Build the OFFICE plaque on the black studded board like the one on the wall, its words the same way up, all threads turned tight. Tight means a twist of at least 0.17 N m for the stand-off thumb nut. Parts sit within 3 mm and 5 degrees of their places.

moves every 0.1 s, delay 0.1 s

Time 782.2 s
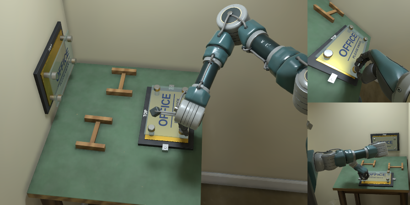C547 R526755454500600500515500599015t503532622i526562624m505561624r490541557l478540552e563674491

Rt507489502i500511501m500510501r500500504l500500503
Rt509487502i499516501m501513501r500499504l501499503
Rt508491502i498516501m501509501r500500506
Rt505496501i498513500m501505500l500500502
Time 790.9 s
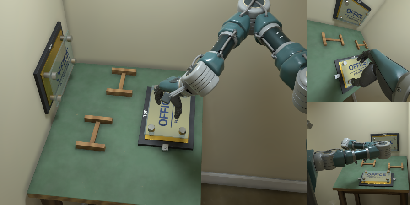C547 R513722449500600501439499580063t515508624i524586625m506586625r491540566l479539559e576669496

R501499499
hold
hold
hold
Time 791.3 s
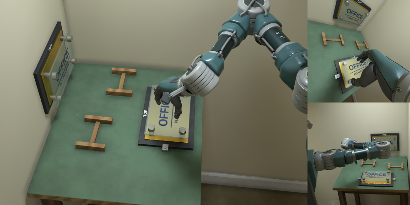C547 R512722449500600501439499580063t515508624i524586625m506586625r491540566l479539559e576669496

hold
hold
hold
hold
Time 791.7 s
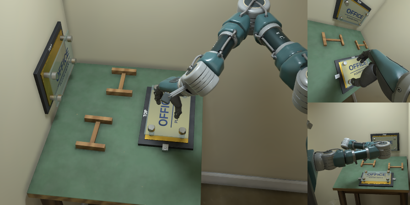C547 R512722449500600501439499580063t515508624i524586625m506586625r491540566l479539559e576669496

done
